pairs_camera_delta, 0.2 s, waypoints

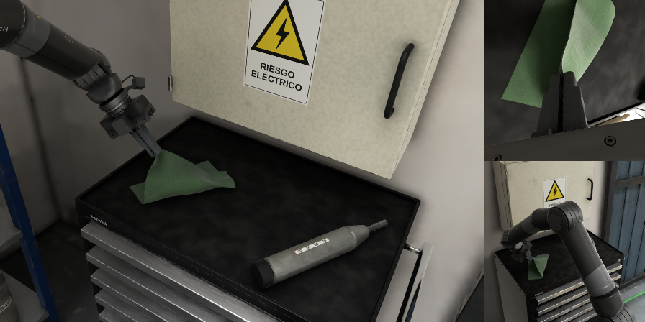R -203 -26 1008, 51 74 44, 85 -36 -39, 2. Camera 686, 7 -80 -59

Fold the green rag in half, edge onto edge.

position x=-37 y=+28 z=+6 rotation rx=-0.2 ry=+2.0 rz=+1.4 grip=-2
